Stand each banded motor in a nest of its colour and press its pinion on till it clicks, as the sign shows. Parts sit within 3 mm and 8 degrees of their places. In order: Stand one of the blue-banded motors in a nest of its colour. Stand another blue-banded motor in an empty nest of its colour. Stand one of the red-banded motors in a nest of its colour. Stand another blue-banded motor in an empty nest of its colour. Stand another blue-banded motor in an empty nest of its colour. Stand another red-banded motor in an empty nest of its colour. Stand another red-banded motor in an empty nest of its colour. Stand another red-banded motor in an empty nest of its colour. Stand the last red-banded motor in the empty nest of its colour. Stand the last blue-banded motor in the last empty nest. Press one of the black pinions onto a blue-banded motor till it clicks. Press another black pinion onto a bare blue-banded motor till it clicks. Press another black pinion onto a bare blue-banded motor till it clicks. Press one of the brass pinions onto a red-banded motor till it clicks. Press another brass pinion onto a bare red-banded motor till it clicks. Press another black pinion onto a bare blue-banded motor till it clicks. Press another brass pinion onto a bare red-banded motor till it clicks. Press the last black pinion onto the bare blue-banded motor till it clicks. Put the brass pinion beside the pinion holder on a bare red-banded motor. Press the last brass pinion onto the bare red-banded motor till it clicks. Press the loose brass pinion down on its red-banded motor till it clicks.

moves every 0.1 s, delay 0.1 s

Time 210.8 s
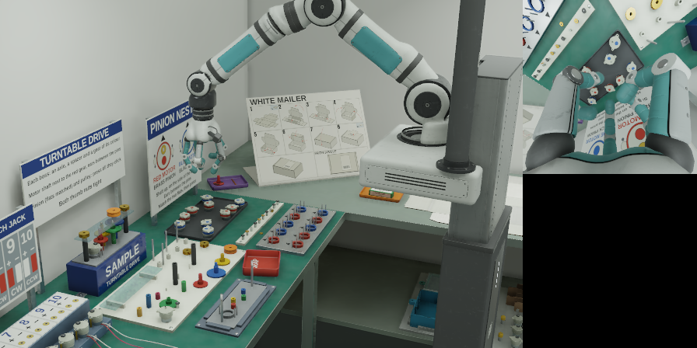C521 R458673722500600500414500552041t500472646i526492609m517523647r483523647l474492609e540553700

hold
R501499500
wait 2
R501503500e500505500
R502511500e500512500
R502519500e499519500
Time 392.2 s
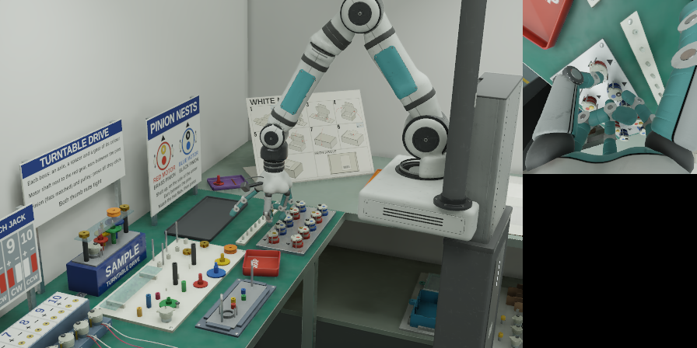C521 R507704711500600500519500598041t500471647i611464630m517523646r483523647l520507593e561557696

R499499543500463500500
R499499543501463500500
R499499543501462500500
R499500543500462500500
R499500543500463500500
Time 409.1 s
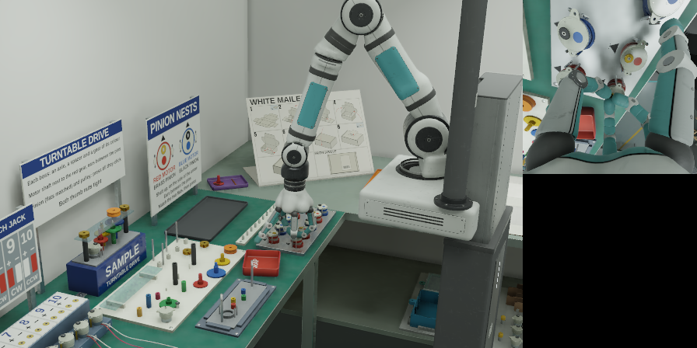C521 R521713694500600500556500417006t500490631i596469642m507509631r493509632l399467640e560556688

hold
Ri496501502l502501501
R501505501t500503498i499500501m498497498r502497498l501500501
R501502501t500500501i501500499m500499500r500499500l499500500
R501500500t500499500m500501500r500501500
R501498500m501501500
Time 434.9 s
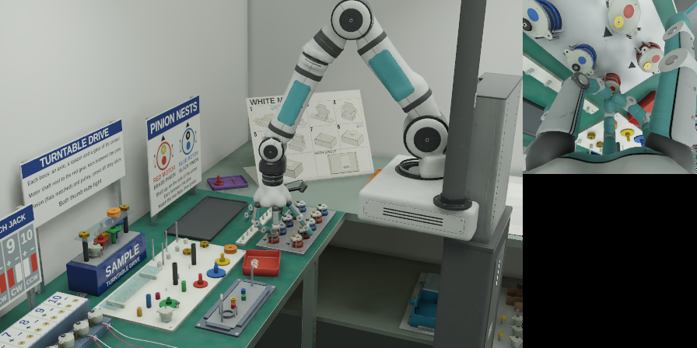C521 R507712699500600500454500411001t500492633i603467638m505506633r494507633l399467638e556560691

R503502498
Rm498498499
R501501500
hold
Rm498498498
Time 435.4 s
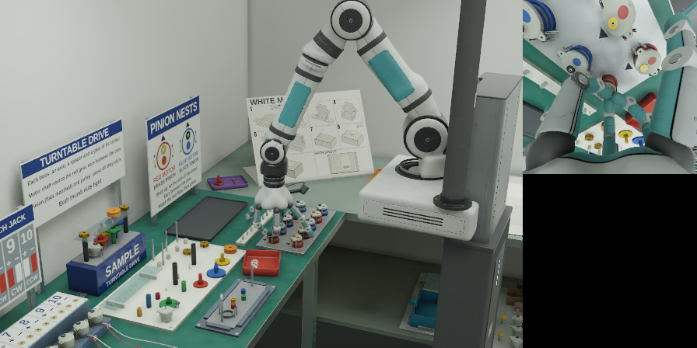C521 R507713698500600500454500411001t500492633i601467638m505506633r494506633l399467638e555560691

hold
hold
R502499502t500501499m499499499r501499499
R502499503t500501500m500500501r499500500
R501499504t500499500m500501500
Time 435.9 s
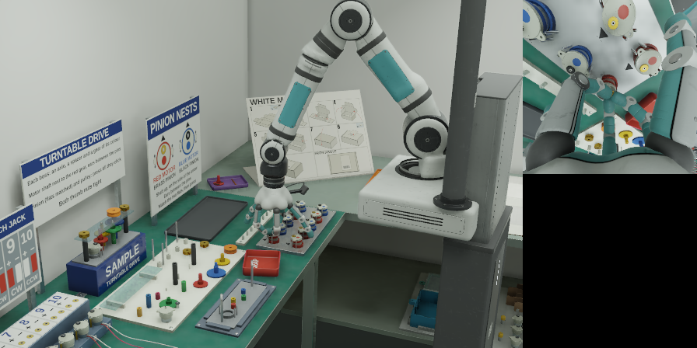C521 R507713699500600500454500411001t500492633i601467638m506506633r494506633l399467638e555560691

R501499504m501501500r499501500
R501499505t500498500m501501500r499501500
R501498505t500498500m501501500r498501500
R501497504t500495500i501500500m503505500r496504500l499500500
R500495502t500494500i506498496m503506500r496505500l494498496
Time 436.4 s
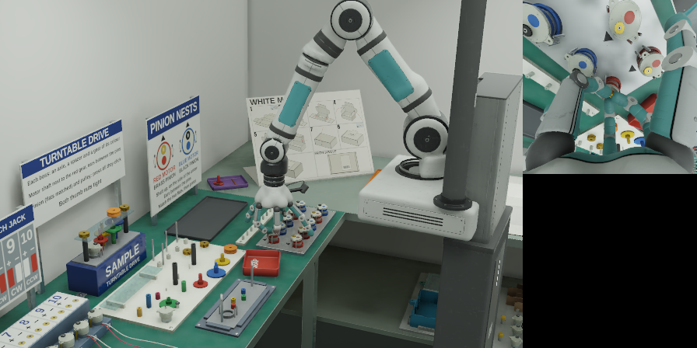C521 R507712700500600500454500411006t500489633i601467638m507507633r493509633l399467638e556560692

R497492499i508498494m503506500r497505499l492498494
R493490495i508498493m501503500r499502499l492497494
R485493489i506498495m500501500l494498495
R478497485i504499496r501500500l496499497
R480500486i503499498
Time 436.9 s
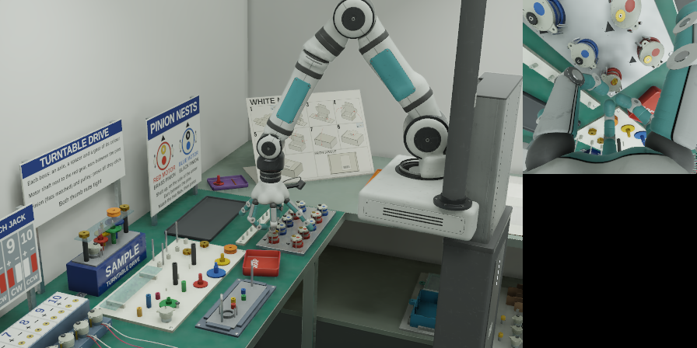C521 R502709697500600500454500411017t500484633i611464631m510513633r490513632l389464631e555560689

R488499491l499500499
R496499496
hold
hold
hold
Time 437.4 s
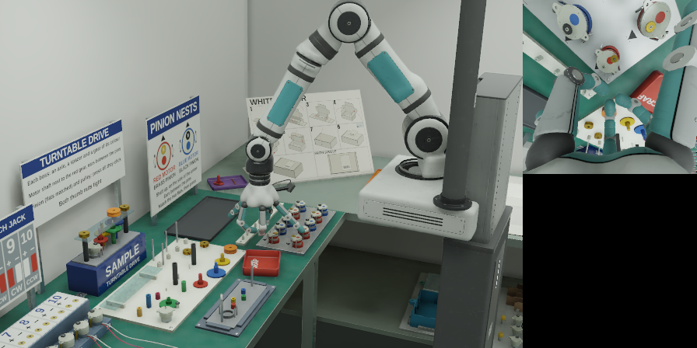C521 R497709694500600500454500411017t500484633i613463629m510513632r490513632l388464630e553561688

hold
R506499503
R514499505
R524499508
R529500510
R523503508
R515508505
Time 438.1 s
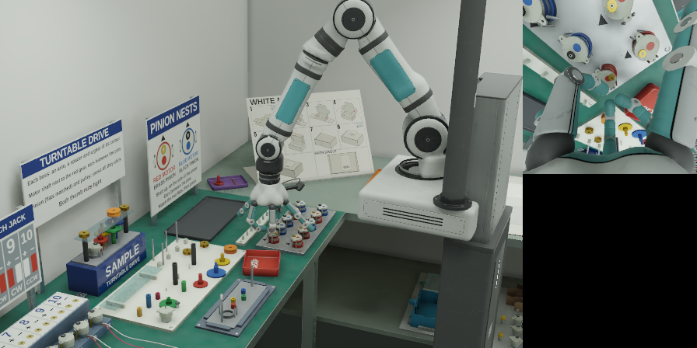C521 R507709697500600500454500411017t500484633i613463629m510513632r490513632l388464630e558558690

R507509502
R503507501
hold
hold
hold
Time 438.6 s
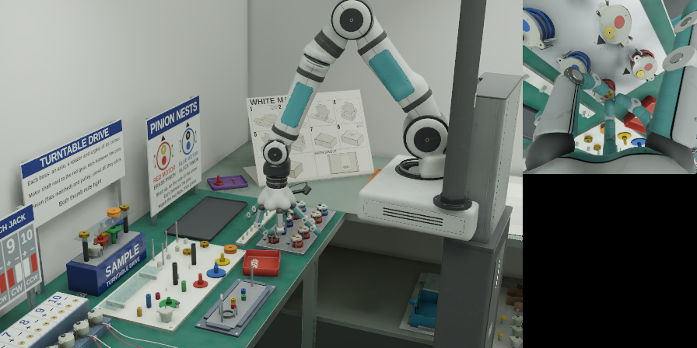C521 R509713698500600500454500411017t500484633i613463629m510513632r490513632l388464630e556560691

Rt500502500m499499500r501499500
Rt500505500m497496500r503496500
Rt500505500
Rt500505500m497496500r503496500
Rt500505500m497496500r503496500
Rt500505500m497496500r503496500
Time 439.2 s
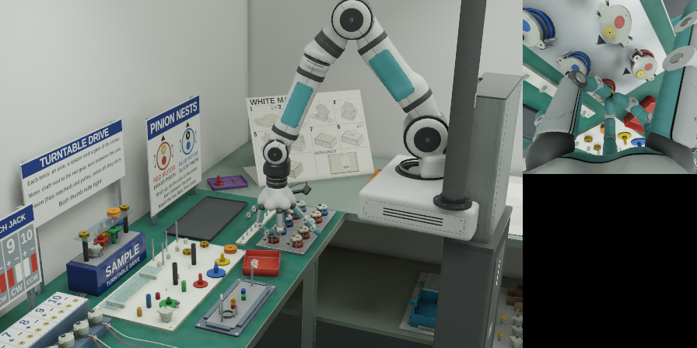C521 R509713698500600500454500411007t500490633i613463629m507509633r493509633l388464630e556560691

Rt500501499m499499499r501499499
Rt500502497i498501502m498498497r502498497l503501503
Ri496501504l506502505
Ri495502504m498499498r502499498
Rl505501504
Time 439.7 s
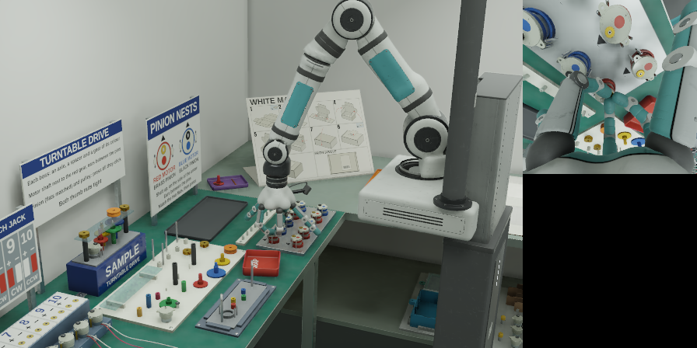C521 R509713698500600500454500411006t500490633i611464631m507509633r493509633l391465633e556560691

Ri498501502l505501504
hold
hold
R501499500
R501498500
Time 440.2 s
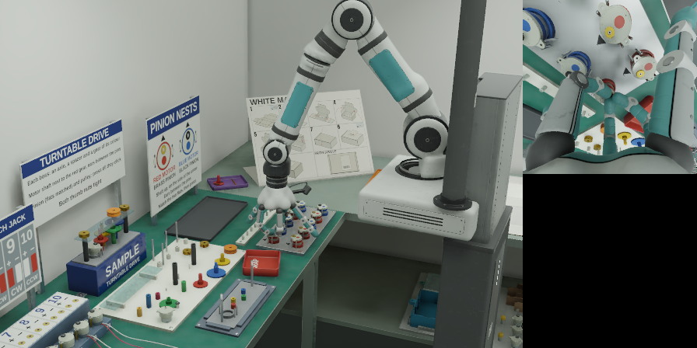C521 R509713698500600500454500411006t500491633i607466635m507509633r493509633l397466638e556560691

R501497500
R501496501
R501495501500504500500
R501494501500509500500
R500494500500520500500
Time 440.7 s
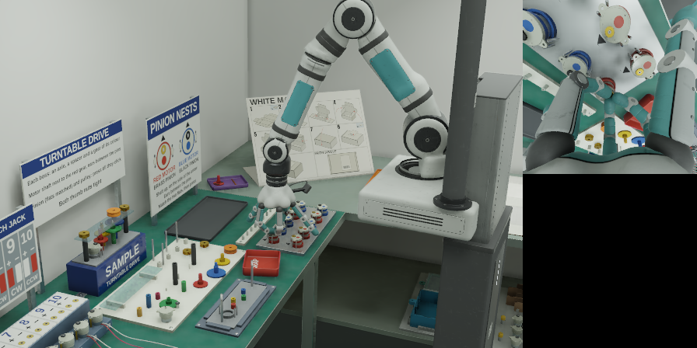C521 R509711698500600500451500413006t500491633i607466635m507509633r493509633l397466638e557559691

R499494501500531500500
R498496502500537500500
R497497503500538500500
R496498503500538500500
R496499503500538500500
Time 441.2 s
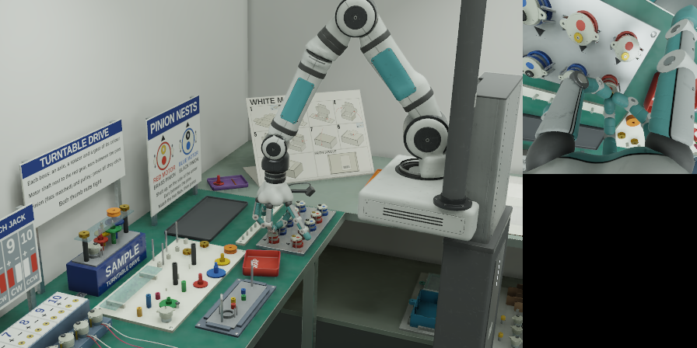C521 R508709699500600500411500455006t500491633i607466635m507509633r493509633l397466638e558558691

R497500503500538500500
R497501503500538500500
R498502502500533501500
R499503501500526501500
R500502501500515500500
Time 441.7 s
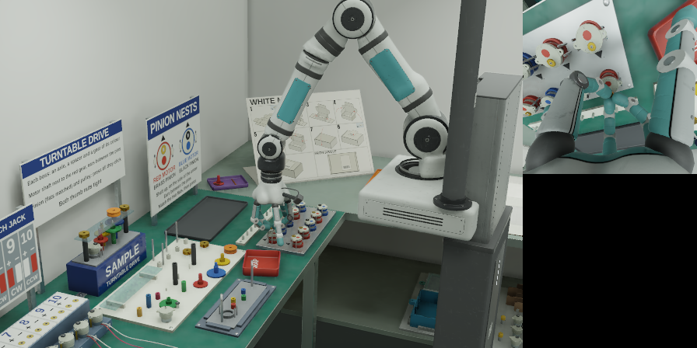C521 R505710700500600500402500519006t500491633i607466635m507509633r493509633l397466638e556559691

R500501501
hold
R502500500
hold
hold
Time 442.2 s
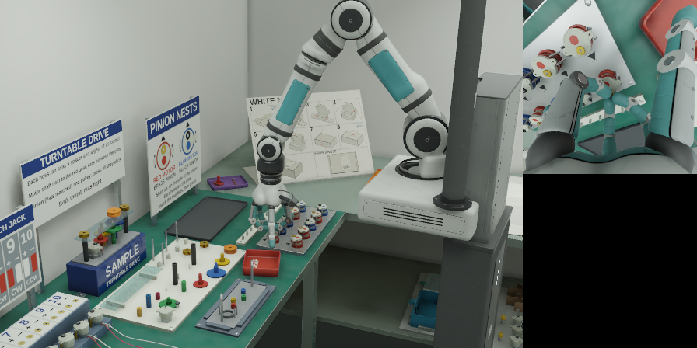C521 R505711700500600500404500527006t500491633i607466635m507509633r493509633l397466638e555560691

hold
R501500500
R501502500
R501502500
R501502501500501500500
R502501501500507500500
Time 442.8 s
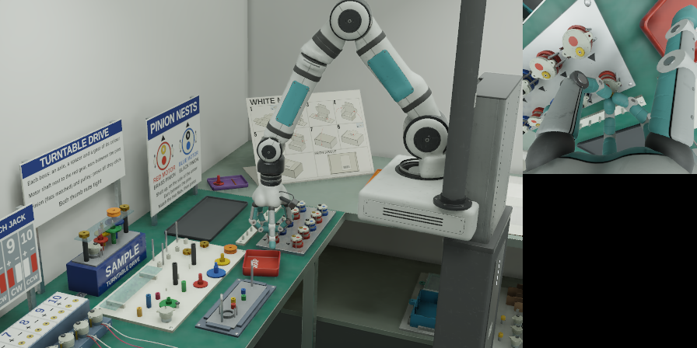C521 R505712700500600500404500528006t500491632i607466635m507509633r493509633l397466638e555560691

R502501500500513500500
R501501500500516500500
R501501500500516500500
R502501500500516500500
R502500500500517500500t500501499i499500500m497499498
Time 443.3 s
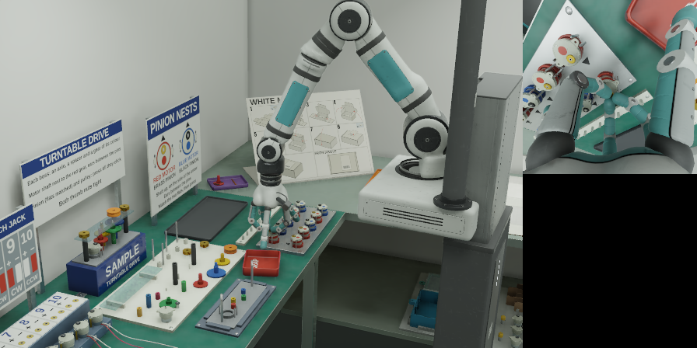C521 R505712700500600500415500552006t500491632i607466635m507509633r493509633l397466638e555560691

R502500500500517500500
R501501500501517499500
R501500500501516499500t500501500i496501503
R501500500501516499500
R502500500501516499500m499498499
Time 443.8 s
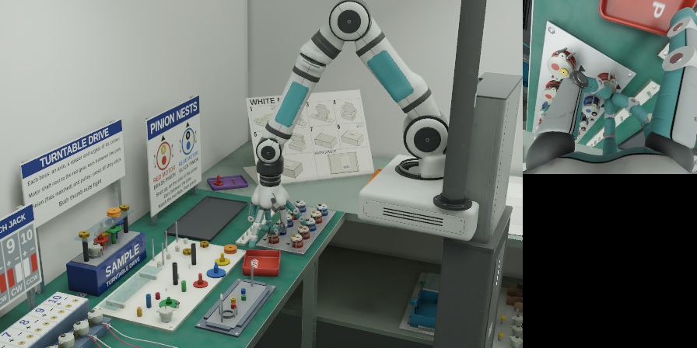C521 R505712700502600501434500575006t500490632i603466637m507509632r493509633l397466638e554561691

R502500500500516500500m499498499
R501500500500516500500
R501500501500516500500
R501501500499516501500
R501501500499515503500
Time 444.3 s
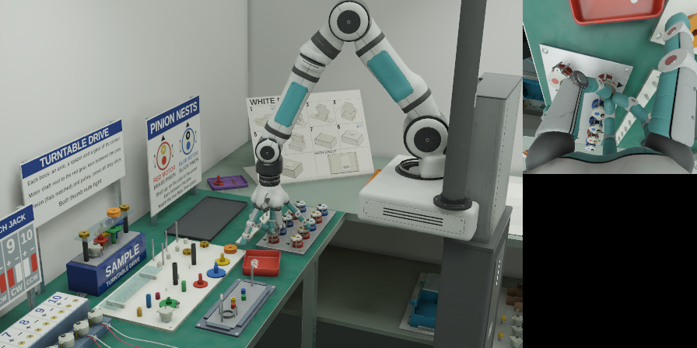C521 R505712700502600501459500591006t500490632i602467638m507509633r493509633l397466638e554561691

R502500501499510502500
hold
hold
hold
R501500500500507500500
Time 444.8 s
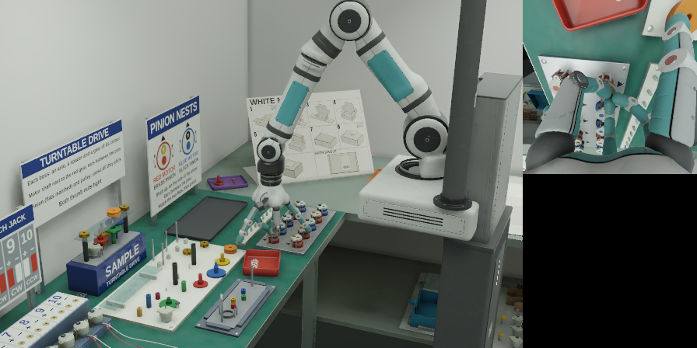C521 R505712700500600500467500595006t500490633i602467638m507509633r493509633l397466638e555560692

R501500500500514500500
R501500500500516500500
R501500500500516500500
R501500500500516500500
R502500501500516500500
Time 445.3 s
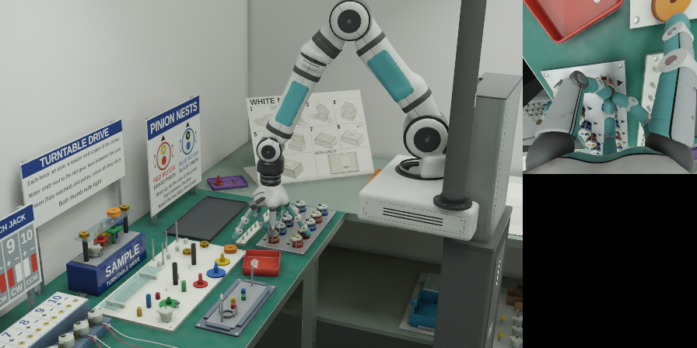C521 R505712700500600500495500600006t500491632i602467638m507509633r493509633l397466638e555561691

R502501501500517500500
R501500500500517500500
R501500500500516500500
R501500500500516501500
R501500501500517501500
